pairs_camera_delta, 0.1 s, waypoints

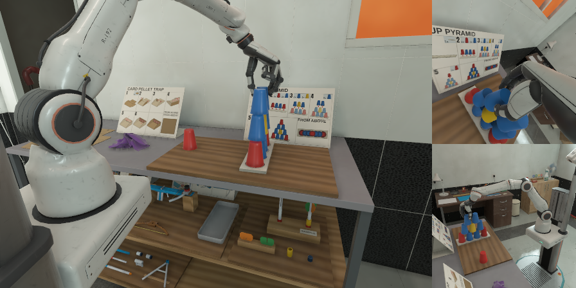R 191 -219 976, 2 94 33, 99 -7 14, 44, tips 22 32 177, 34 97 178, 9 98 178, -14 60 82, -31 59 74. Base. Camera 1214, -3 -94 -34

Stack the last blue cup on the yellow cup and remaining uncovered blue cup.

position x=+0 y=+0 z=+0 grip=+1 thumb thumb_x=+0 thumb_y=-1 thumb_z=+0 index index_x=+0 index_y=+1 index_z=+0 middle middle_x=+0 middle_y=+1 middle_z=+0 ring ring_x=+0 ring_y=+0 ring_z=+0 little little_x=+0 little_y=+0 little_z=+0 | base forward=+0 left=+0 turn_left=+0.0
